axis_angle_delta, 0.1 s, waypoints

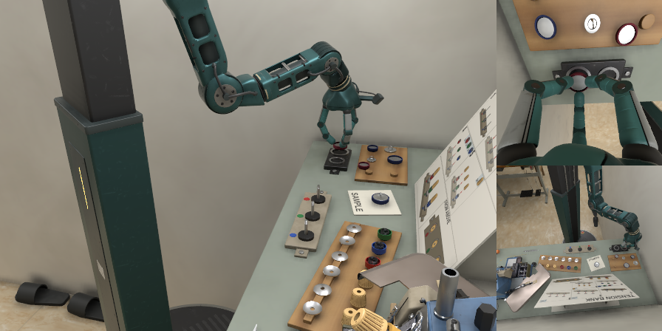R 481 -88 51, 0 0 -100, -99 -11 0, 23, tips 0 -19 151, 17 10 151, -18 10 151. Base. Camera -363 -938 534, 49 76 -42, 83 -56 -4

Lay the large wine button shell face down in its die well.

position: 0.0 0.0 -1.1; rotation: -0.41 -0.38 0.83 0.1; gripper: 0.8; thumb: 0.0 0.6 -0.3; index: -0.9 -0.5 -0.5; middle: 1.0 -0.6 -0.5
base: 0.0 0.0 0.1
